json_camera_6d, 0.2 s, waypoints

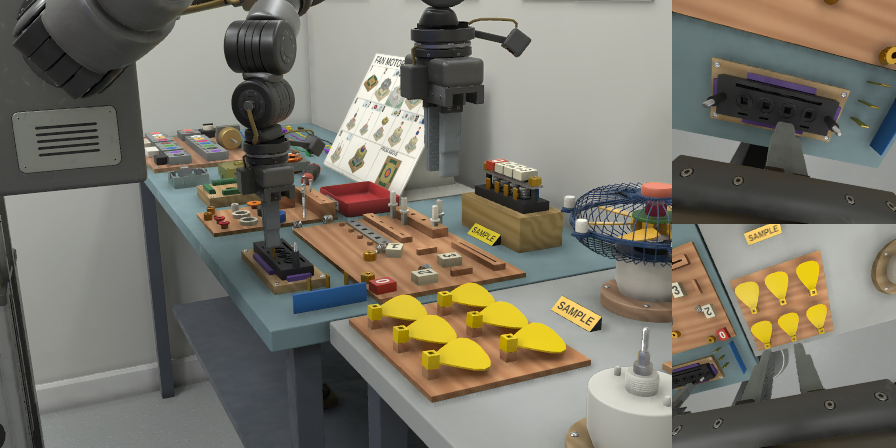R 122 -70 923, 3 96 29, 31 26 -91, 26. L -97 22 1225, 4 96 29, 37 25 -90, 0. Base. Camera 1274, -3 -96 -28
{"right": {"position": [0.122, -0.070, 0.923], "rotation": [0.951, -0.119, 0.285, 0.307, 0.263, -0.915], "gripper": 0.026}, "left": {"position": [-0.097, 0.022, 1.225], "rotation": [0.930, -0.139, 0.341, 0.366, 0.254, -0.895], "gripper": 0.000}, "base": [0.000, 0.000, 0.000]}

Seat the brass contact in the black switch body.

{"right": {"position": [0.124, -0.087, 0.956], "rotation": [0.925, -0.138, 0.353, 0.377, 0.253, -0.891], "gripper": 0.026}, "left": {"position": [-0.097, 0.004, 1.220], "rotation": [0.930, -0.136, 0.341, 0.365, 0.252, -0.896], "gripper": 0.000}, "base": [0.000, 0.000, 0.000]}
